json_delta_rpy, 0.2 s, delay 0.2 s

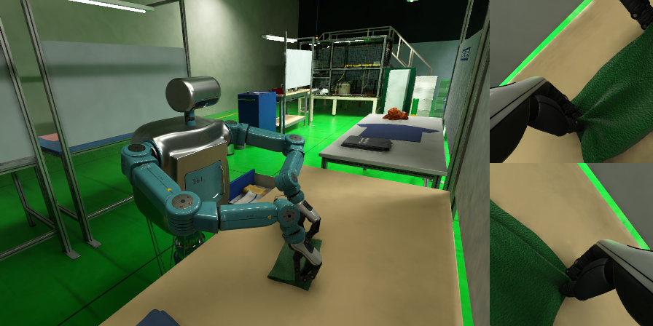R 619 -71 833, -25 -7 -97, 93 25 -26, 0, tips 16 37 125, 22 50 126, 3 49 126. L 543 124 833, -9 -2 -100, -97 -22 9, 1, tips 13 -36 126, 21 -52 126, 3 -52 126. Base. Camera 893 -675 1435, -58 74 -34, 79 61 -3

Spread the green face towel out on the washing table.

{"left": {"grip": 0.00}}
